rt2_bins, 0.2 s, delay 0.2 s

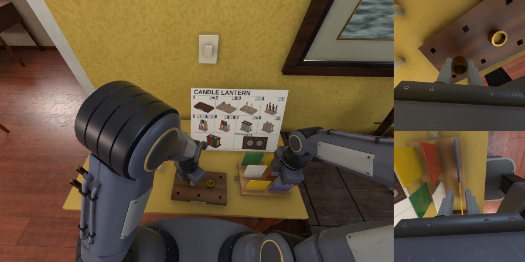R 308 -265 954, 0 0 -100, -100 0 0, 22. L 322 45 874, 0 0 -100, -65 -76 0, 27. Base. Camera 48 2 1528, 62 3 -78, 5 -100 0

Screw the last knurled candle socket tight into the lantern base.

0 128 128 128 128 128 128 203 128 128 125 128 128 128 210 128 128 128
